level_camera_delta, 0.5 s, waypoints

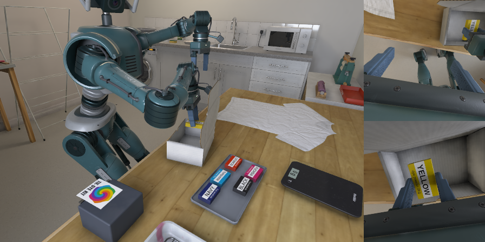R 64 390 802, 19 98 -6, -31 0 -95, 41. L 89 219 983, 4 100 -6, -49 -4 -87, 110. Base. Camera 506, 1 44 90, 100 -3 0

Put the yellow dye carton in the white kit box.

R501575494500500500498 L500500500 B500500500
